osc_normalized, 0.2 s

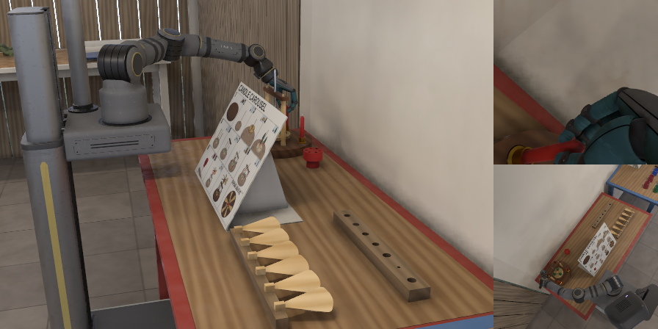R 612 235 107, -4 -21 -98, 97 -26 2, 6, tips 13 30 104, 20 49 105, 5 48 104. Base. Camera 31 -1605 594, 22 92 -34, 97 -24 -2

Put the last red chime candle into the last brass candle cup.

[-0.003, 0.000, -0.021, 0.000, 0.000, 0.000, 1.00, 0.000, 0.000, 0.000, 0.000, 0.000, 0.000, 0.001, 0.004, 0.008, 0.000, 0.000, 0.000]
